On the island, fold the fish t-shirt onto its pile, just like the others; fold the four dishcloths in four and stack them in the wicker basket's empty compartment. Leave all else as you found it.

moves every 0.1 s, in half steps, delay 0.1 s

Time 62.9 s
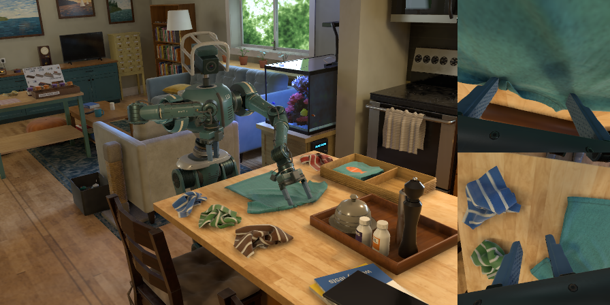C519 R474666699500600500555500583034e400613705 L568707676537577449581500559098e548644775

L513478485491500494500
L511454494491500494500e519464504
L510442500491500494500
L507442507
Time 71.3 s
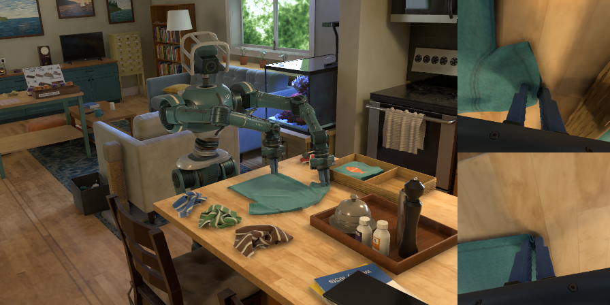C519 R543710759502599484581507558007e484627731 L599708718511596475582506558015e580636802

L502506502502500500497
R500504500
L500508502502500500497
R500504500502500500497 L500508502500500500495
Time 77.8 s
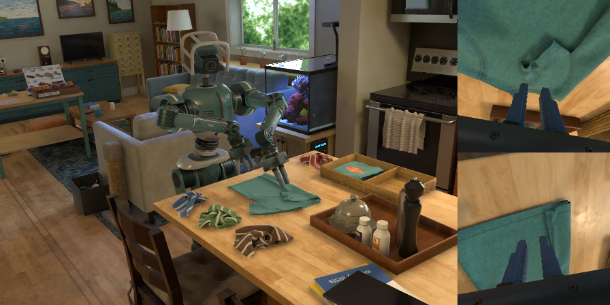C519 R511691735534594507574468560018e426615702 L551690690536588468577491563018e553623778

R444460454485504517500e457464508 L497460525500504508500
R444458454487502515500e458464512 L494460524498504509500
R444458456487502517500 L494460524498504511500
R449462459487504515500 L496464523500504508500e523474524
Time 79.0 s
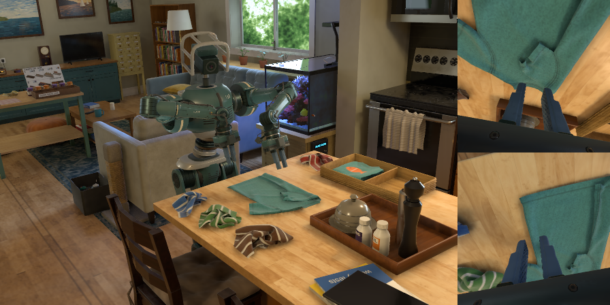C519 R494678715517598490580492560018e413608704 L547678702524591467581500559030e564615787

R520504415494500503500e518504497 L464506546507502505500
R521504418494502501500 L467506547507504505500
R520504417494502501500 L467504547509504504500e509486515
R520506417494500501500 L467504547509502504500e507486513
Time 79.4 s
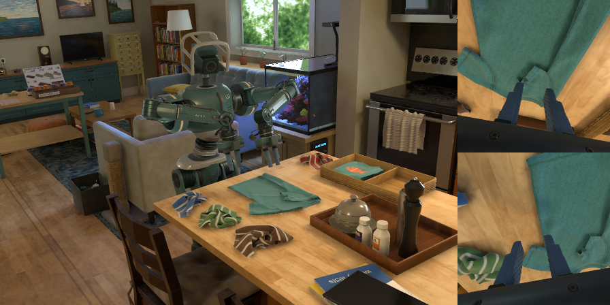C519 R498679696515598487580496560032e417610703 L540679712520594471582500557030e566612791

R520504417494500501500 L465506548507502507500e506492509
R521504418 L467506547507502507500
R519506423496502501500 L464508544509502504500
R517520444 L450520526509500502500
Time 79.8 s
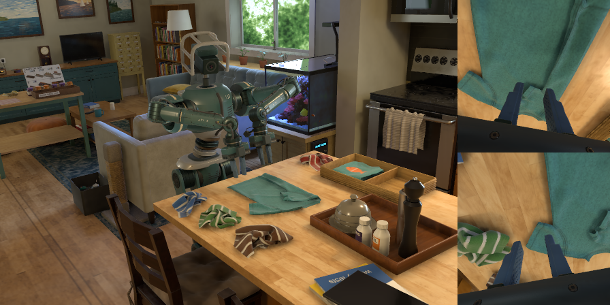C519 R503680678514598484580499560032e424613702 L532680722515596477583500556030e567611793

R517532464497500496500 L438534506509498502500
R517540472 L433540499509498502500
R517540474499500496500e522518498 L433540499506498501500
R520540476 L433540499506496501500
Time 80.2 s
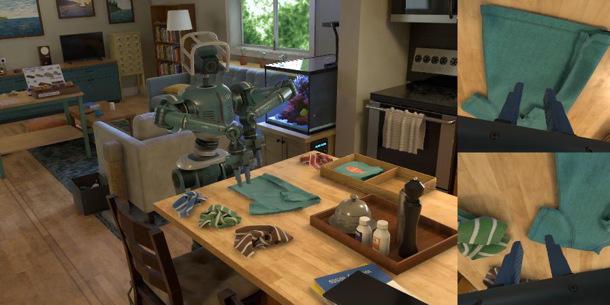C519 R506687669515597482580498559032e429618701 L518687724514598483583498556030e559615784

R518538476499498496500 L433540499507496503500e450518461
R517540474499498496500 L433542499509496502500
R515538475499500496500 L433540499508496500500
R518538476499500496500 L433540499506498501500
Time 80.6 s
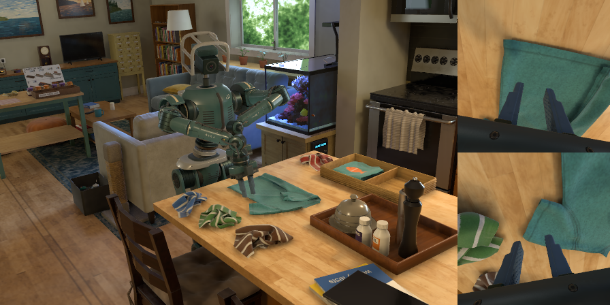C519 R510696664517597482580497560032e434624701 L504697724514598489581495559030e547620775

R516536477499500496500 L439536500506498501500
R509522486 L463522499
R503508495
R502500500500500500500
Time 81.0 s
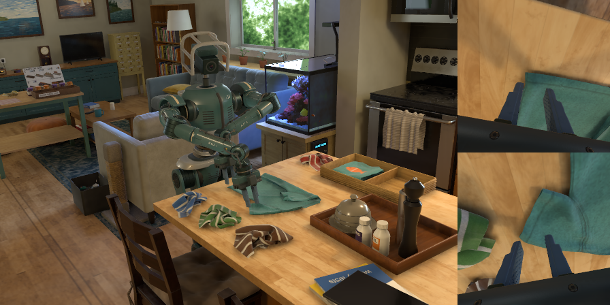C519 R513702660519596482580495560032e437629701 L493703723514599493580493560030e540625772

hold
hold
R497508496 L502508500
R496514493 L504516499
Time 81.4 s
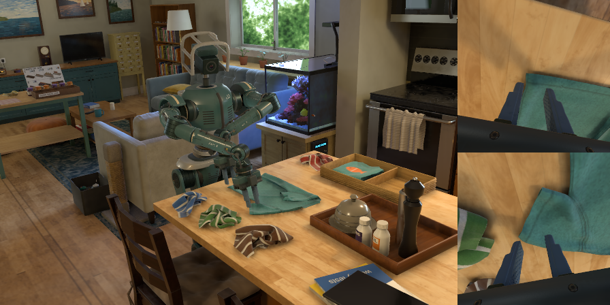C519 R513702660519596482580495560032e437629701 L493703723514599493580493560030e540625772

R498518488 L504518499
R500518490 L504518499
R501518494 L502518500
R500516498 L502516500
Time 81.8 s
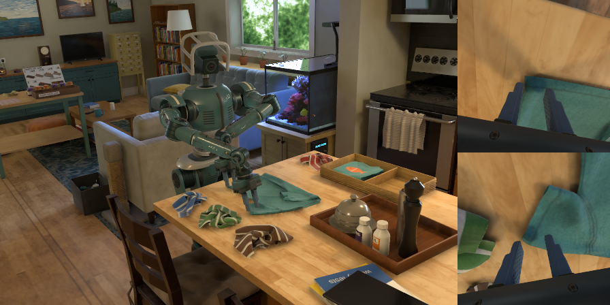C519 R512706658519597482580495560032e438632701 L494707723514599493580493560030e541627771

R500516500 L500514500
R500516500 L500514500
hold
R500504500
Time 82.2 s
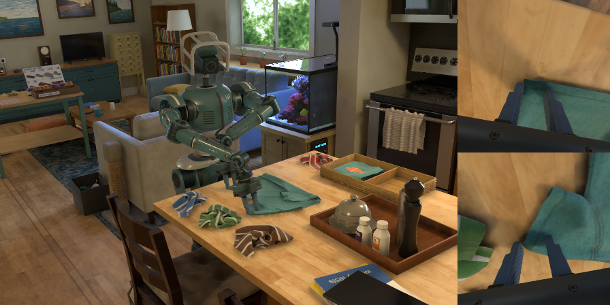C519 R512710658519597482580495560032e439634701 L495709723514599492580493560030e540628771

hold
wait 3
R500502498
R500504498
hold
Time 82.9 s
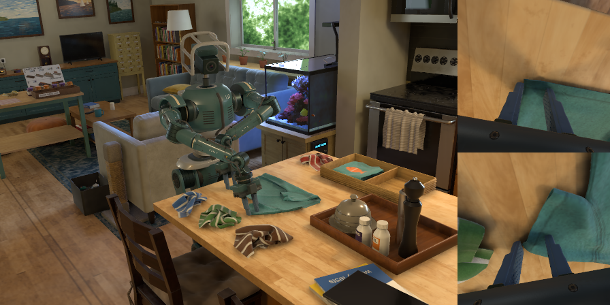C519 R512710658519596482580495560032e439634701 L495709723514599492580493560030e541628771

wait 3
R500504498
hold
hold
R500506498
hold
hold
R502506500500500500494 L500510502502500500494
R504506501 L503510504
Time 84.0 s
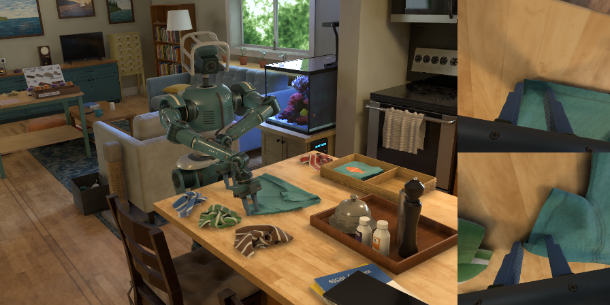C519 R513710658520596482580495560027e439634701 L495709723514599492580493560030e541629771

R505506503500500500494 L505510505
R507506503 L507510505500500500494
R505506503500500502494 L507510505
R505506503 L507508505502500500494
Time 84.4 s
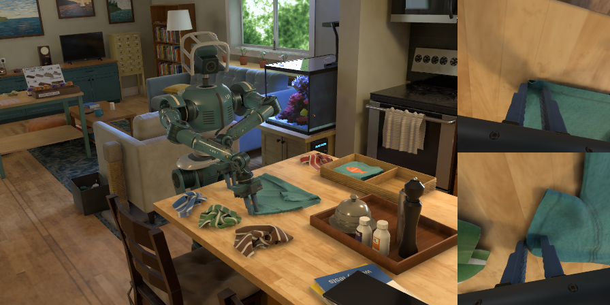C519 R514710659520596482580495560015e440634701 L495709724513599492580494560019e542628772

R502506500500500500495
L502508502502500500495
R500508500500500502497
L500508502500500500497
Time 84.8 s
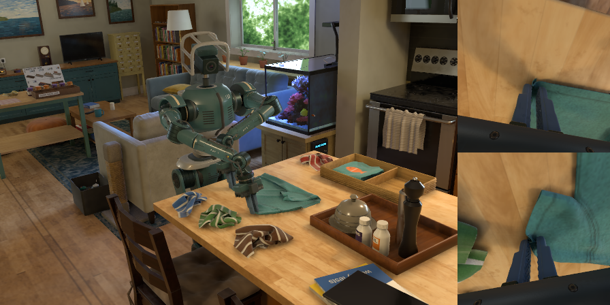C519 R514710659520596482580495560006e440634702 L496709724514599493580493560009e542628772

R498508498500500500497
Re502496500 L500510500502500500497e500506500
Le496498499
hold
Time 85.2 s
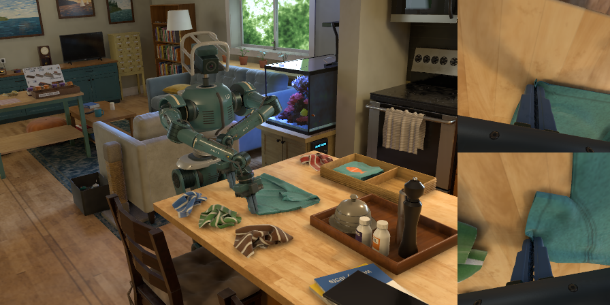C519 R514710659520596482579495560004e440633702 L496709724514599493580493560002e542628772

L500508500500500500500
R500502500
R505474507496502503500 L503496504497500505500
R515442513492502502500 L505484505494502509500
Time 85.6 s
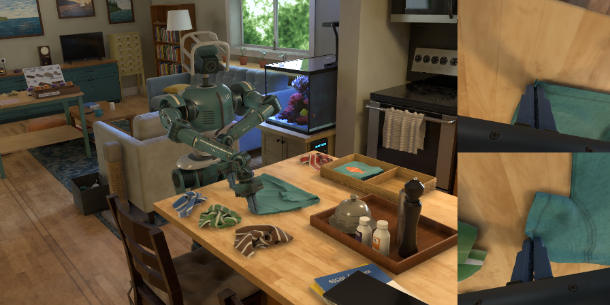C519 R515708659519596481580496560004e440632702 L496709724513599492580495560002e543627772

R524430520490502502500 L509478506490502512500
R531440522490504502500 L512478508490502512500
R538452527492504500500e523462512 L514482507492502512500
R543458530492502500500 L516486509492502512500
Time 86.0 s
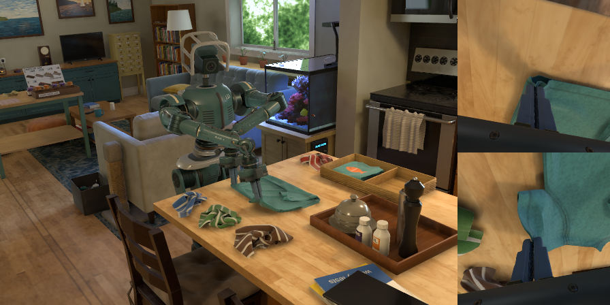C519 R521695664518595474581500558004e443623703 L498704726504599485581506558002e552625777

R547464533490502502500 L516488511492502512500
R552470539490502502500 L517488513492502512500
R555476540490502502500 L519490513492502512500
R554484538490502500500 L519494513492502512500
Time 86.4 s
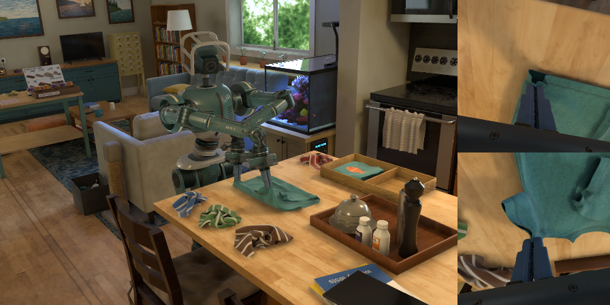C519 R533688672517593466582506557004e452619707 L502702729494598479581517556002e561624783

R555494540490504500500 L519496513492502512500e537496531
R555500540490504500500e555496532 L519498513492502512500
R555508540490502502500e556502536 L518500511490502512500
R552516539492502502500e556512536 L519504513490502512500
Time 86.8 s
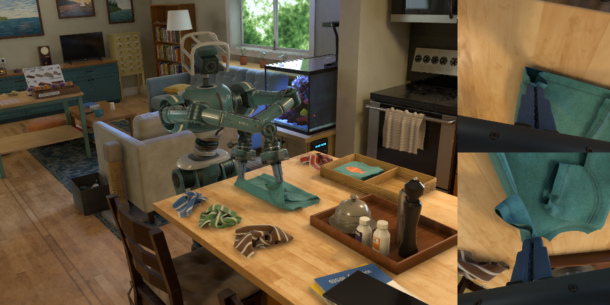C519 R545687681516590459583510554004e465618714 L506701732485595472580528554002e569624790

R548526535492502500500 L516508511492502512500
R545530530490502500500 L514510509492502512500
R540538527490502500500 L514510509492502510500
R533544524490504500500 L512512508492502510500
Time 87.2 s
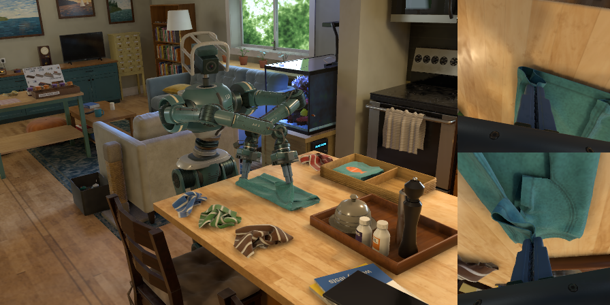C519 R555694688514587453584514552004e476624722 L509703734477591466578538550002e576628797

R526552519490504500500 L509514506492502512500
R521552514492502502500 L507514505492502512500
R512534508494500501500e513536514 L504510501
Re502516502 L500504500
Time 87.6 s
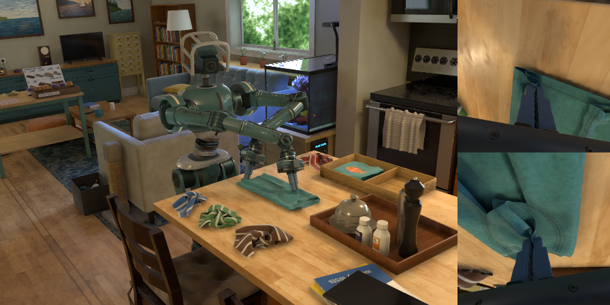C519 R560704692513584447585518550004e482633728 L511706735470588462575546547002e580632802

L498500500500500500500
L500500500
R500500500 L502500500
hold
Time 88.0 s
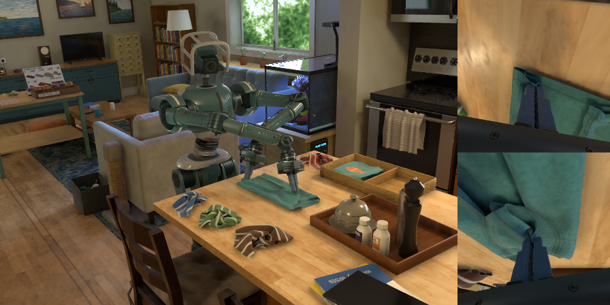C519 R560704691513584447585518550004e481633728 L511706735470588462575546547002e580632802

hold
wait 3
L507500507
R500502502 L514502511
R502504502 L519502515
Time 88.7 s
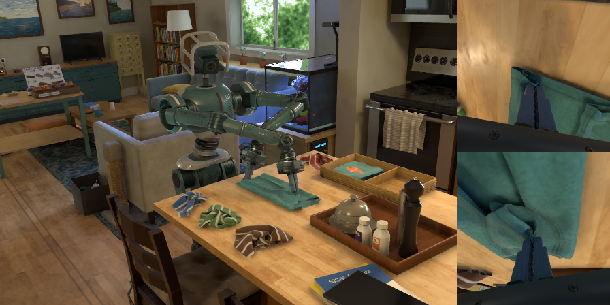C519 R559704691513584447585518550004e481633728 L512706736470587462575546547002e581632804

R502504502 L517502513
L510500508
hold
hold
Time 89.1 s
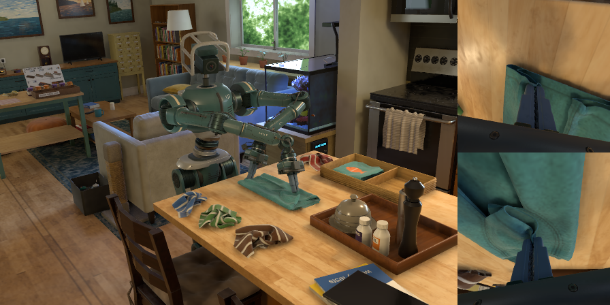C519 R560704692513584447585518550004e482634728 L515706738470588462575546547002e582632807

hold
R502500502500502500514 L502500502500500500516
R505500503 L507500503
L505500503
hold
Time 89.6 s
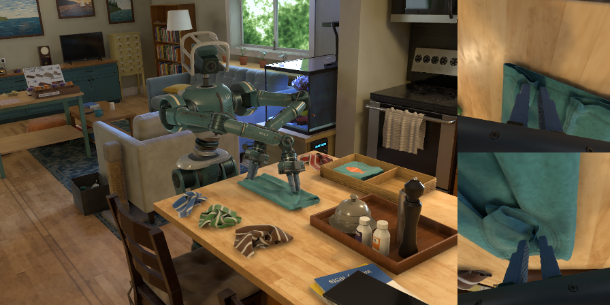C519 R560704692513584447585518549018e482634729 L516706739470588462575546547018e583632808

hold
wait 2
R503492504502498500500 L505492503
R505482505502498498500 L509484506502500498500
R505478505502498498500 L512480508
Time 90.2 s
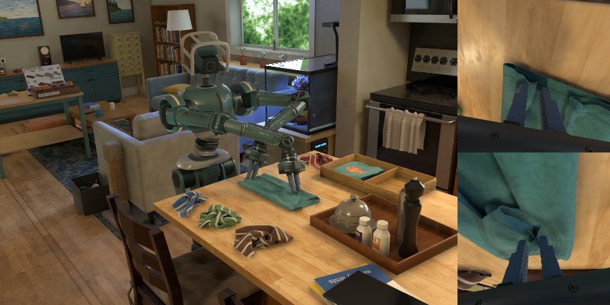C519 R561703692514584448585517550018e482633728 L516705739470588463575546547018e583631809

R505480503 L512482508502500498500
R507480503502498498500 L512482508502500498500
R503480506502496498500 L514478509501502496500
R477474507507486503500 L523472514502510491500
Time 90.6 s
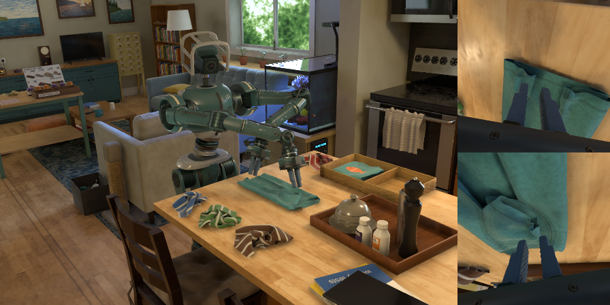C519 R562698693516584449584515551018e481630727 L519701741471589464576544548018e584628812

R453468509511476506500 L532468518504522487500e507464523
R441462510511470506500e427444441 L537464521503526485500
R438464514512468508500e425448450 L539464521503526485500
R438464514512468508500 L541462522504526487500
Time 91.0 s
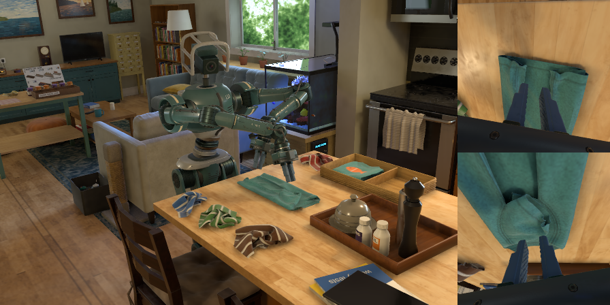C519 R552691696521588458573514567018e467619715 L526693746474592470586536536018e586621818

R439466512512468508500 L539464521504528487500
R437466512512468510500 L539464521505528485500
R437466512512468510500 L541464521505526485500
R437464512514468507500 L541462521503526485500
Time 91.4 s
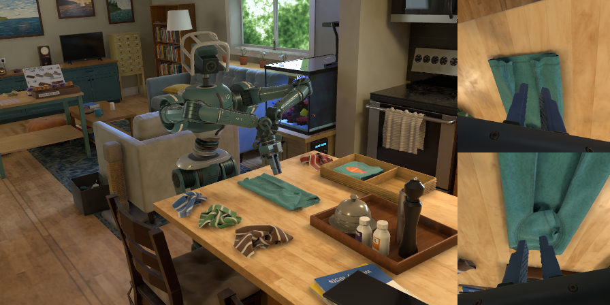C519 R538684699524593472554512583018e451614708 L534685750478595478595526517018e587617824

R435464513514468507500 L541464521503526485500
R437466512512468508500 L538464519503526485500
R437466512512468510500e441486491 L539462521504526487500
R437466512512470510500 L541462521504526487500
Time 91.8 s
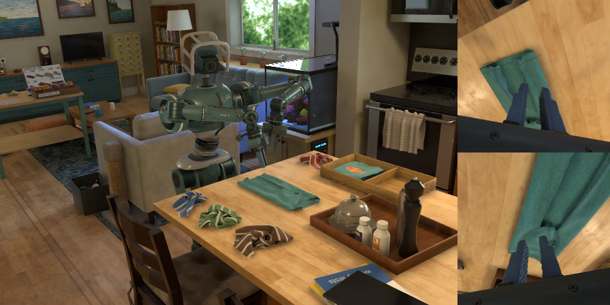C519 R524676702524596487531505595018e435611704 L543676755484597484599516498018e588614829

R440468514512472508500 L538464519503524485500
R463480507507482505500 L521480512502516491500
L507494503
R500500500
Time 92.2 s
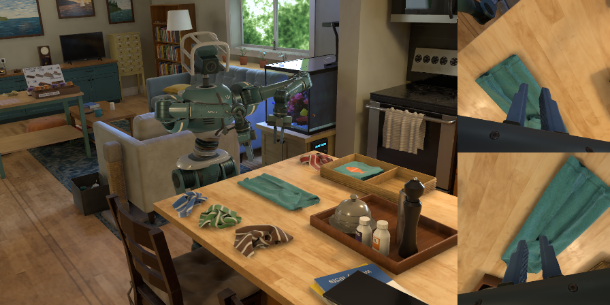C519 R514670704521598497515500599018e428611703 L549670758489599487598509483018e588612832

hold
R498502502500498500518 L498504498500502498518
R491514518498486502500 L489514498499512496500e498498488
R484526534496476503500 L479526496497524494500e497498482
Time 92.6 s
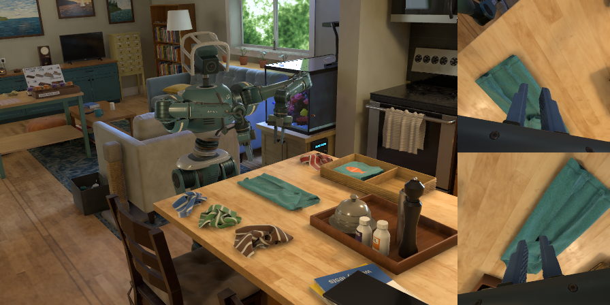C519 R514671704521598497513500599027e428611703 L549671758490599487598508482027e588612831

R481532538496470503500 L475532495496530493500
R481532540496468503500 L475532495496532493500
R481532540494470503500 L476530492496530493500
R481532540494470503500 L476530494496530493500
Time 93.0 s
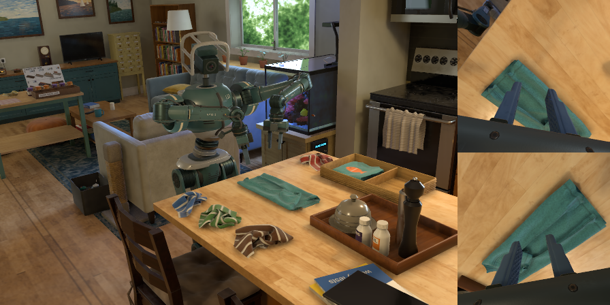C519 R510677713519598498490503599036e426613702 L543678757492599487592502460036e587614826

R481530540497470505500 L476530494495530493500
R479530541497470505500e502504500 L476532494495530493500
R479532541496468503500e500500500 L476532494496530493500
R483532540496470503500e504510497 L475532495496530493500
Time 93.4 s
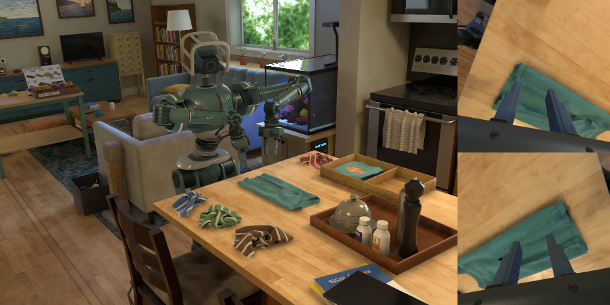C519 R505684722516599499467506594036e426615702 L538685756495599486580496440036e586616820

R488538531496476503500e512514498 L480536494497524494500
R494544522496482501500 L485542495499516496500
R500546518496486501500 L487546496499514496500
R500546518496486501500 L487546496499514496500
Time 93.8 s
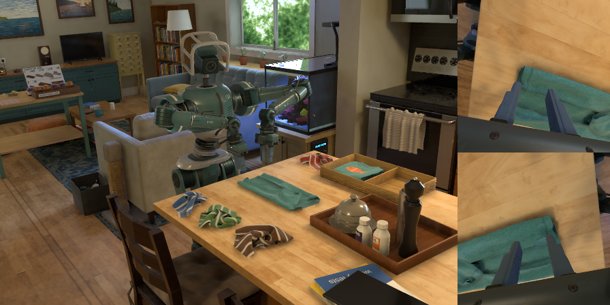C519 R503693729515599499451508587036e429618701 L534693755496599485568492427036e585620815

R498546519496486501500 L487544498499514496500e491514475
R497542517496488501500 L487542498499514496500
R498526511496492501500 L491526498
hold
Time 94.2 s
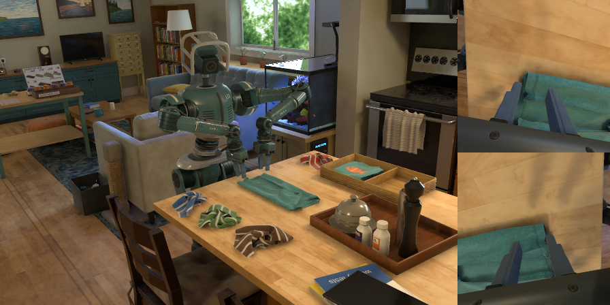C519 R503703733515599498442510581036e433622701 L532703754498599485560489420036e583623810

L500498500500500500500
hold
R500500500 L500500500
R502508500 L500506500
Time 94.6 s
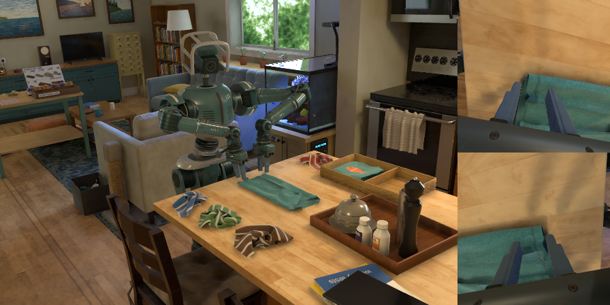C519 R503703733515599497442511581036e433622701 L532703754498599485560489420036e583623810

R502516500 L500514500
R502518500 L502516500
R502518500 L500516500
R502516500 L500516500
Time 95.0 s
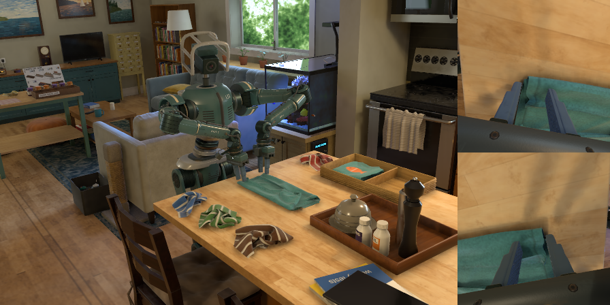C519 R503706733515599497442511581036e434624701 L532706754498599485560489420036e583625810

R500516500 L500516500
R500516498 L500514500
R502516498 L500514500
hold
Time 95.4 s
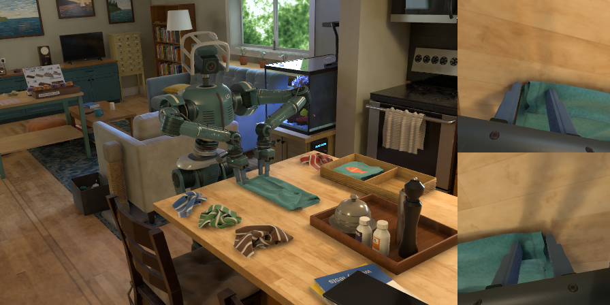C519 R503710733515599497442511581036e434626701 L532709754498599485560489420036e583627809

L500508498
hold
hold
R500504500502500500493 L502508498500500500493
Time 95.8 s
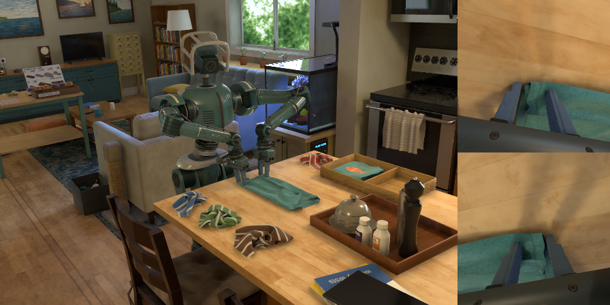C519 R503710733515599497442511581035e435626701 L532709754498599486559490420036e583627809

R502504498 L501508496
R503504495500500500500 L505506493498500500493
R505504493500500500493 L506506491
L507506493498498498493
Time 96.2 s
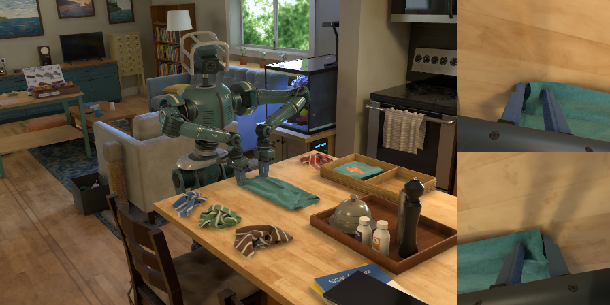C519 R503710733514599498442510581023e434627701 L532709754497599486559491420026e583627809

R503502495500500500493 L506506491
L503506495498500500493
R502502498500500500494
L500506500500500500495
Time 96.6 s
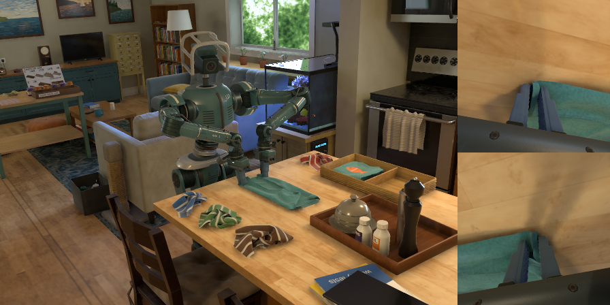C519 R504710732515599498442510581011e434627701 L533709753498599485560489420013e583627809

R500502500500500500496
L500506500502500502497
R498504500500500500497
L500506502500500500500
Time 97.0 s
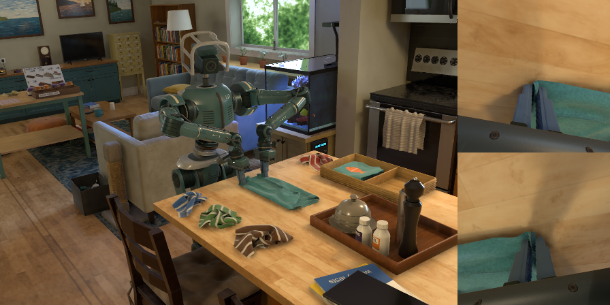C519 R504710732515599498442511581006e434627701 L533709753498599485560489420008e583627809

hold
L500506502500500502497
R498504500500500502497
R495494505 L495496507500500500500
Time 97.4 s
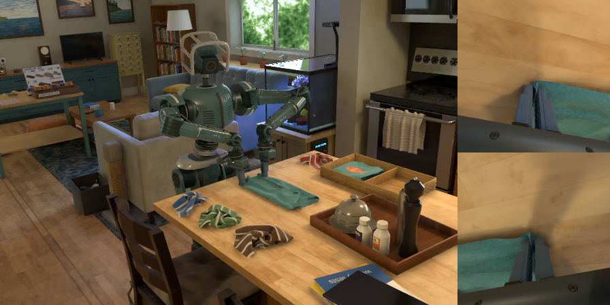C519 R504710732515599497442511581006e434627701 L533709753498599485560489420006e583627809

R490480512498500498500 L491482514500500498500
R487468517495500497500e492474502 L487470517497500496497
R487464519495502497500e494470503 L487464519497500496500
R484468522 L484468522498500498500
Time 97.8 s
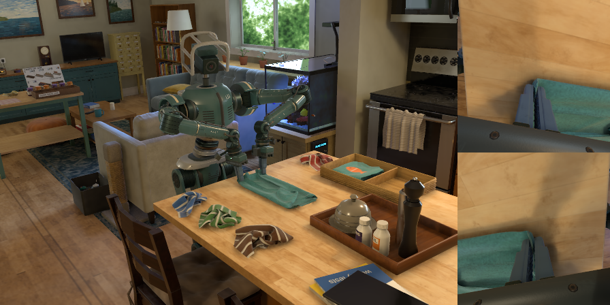C519 R501704735517598495443514581006e433622701 L530703756500599483559486421004e584624811

R479472527498500498500 L479474529498500498500e499478506
R474476532 L476474531e499476504
R474478532 L474476532498500498500
R474476532498500498500 L474476532
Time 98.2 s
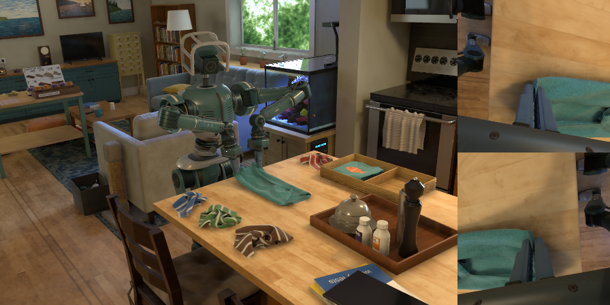C519 R496698742517598494443515581006e431618701 L525698763501598481559484421004e583619812

R474476532 L476476533
R474476532 L474476534500500500500
R476478531498500500500 L476478531498498498500
R484484522 L484484522
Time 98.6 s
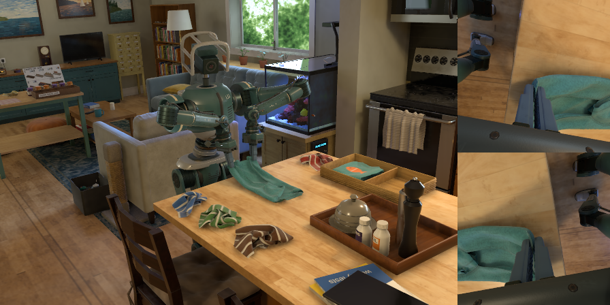C519 R490693749518598492443517580006e431615702 L519692770502598480560483422004e582616812

R494494509 L494494509
hold
hold
R500500500500500498500
